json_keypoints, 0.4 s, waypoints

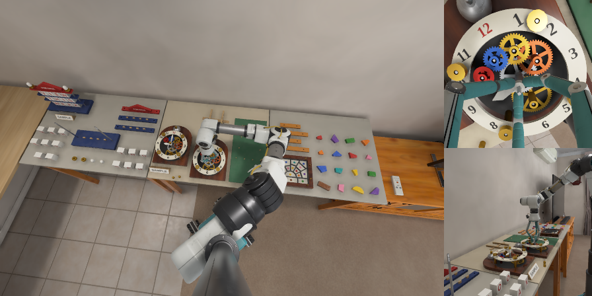R 395 -234 87, 0 0 -100, -96 27 0, 12, tips 0 -11 199, 12 7 199, -11 7 199. Base. Head -39 67. Camera 20 -46 1229, 30 -24 -92, -62 -78 0
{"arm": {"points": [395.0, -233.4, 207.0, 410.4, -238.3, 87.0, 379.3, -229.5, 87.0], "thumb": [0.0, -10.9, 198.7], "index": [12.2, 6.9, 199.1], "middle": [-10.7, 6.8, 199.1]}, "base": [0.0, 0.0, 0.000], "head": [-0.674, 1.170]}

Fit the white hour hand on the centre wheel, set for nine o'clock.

{"arm": {"points": [369.6, -259.0, 241.8, 390.6, -263.5, 121.8, 348.8, -255.2, 121.7], "thumb": [0.0, -19.1, 198.6], "index": [18.7, 9.9, 199.2], "middle": [-17.1, 9.9, 199.1]}, "base": [0.0, -0.1, 0.000]}
